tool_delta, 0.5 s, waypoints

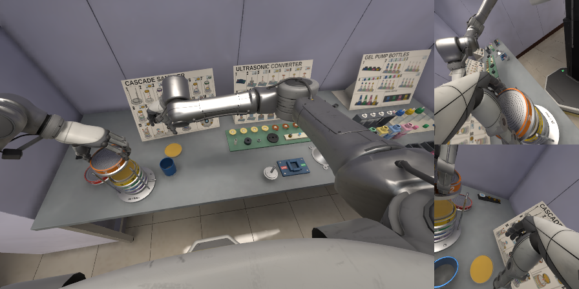R -221 501 452, 0 100 0, -85 0 52, 93, tips 10 -4 134, 25 105 136, 7 106 136, -11 106 131. L -350 454 274, 0 100 0, -98 0 -20, 97, tips 9 11 132, 24 -102 135, 6 -103 135, -11 -99 132. Base. Camera 1483, 0 81 59, 100 0 0

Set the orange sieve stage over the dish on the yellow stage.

R500500500500500500501t500500500m500500500r500500500 L499500524499499500485t499470504i498522500m500513500r501503500 B500500500
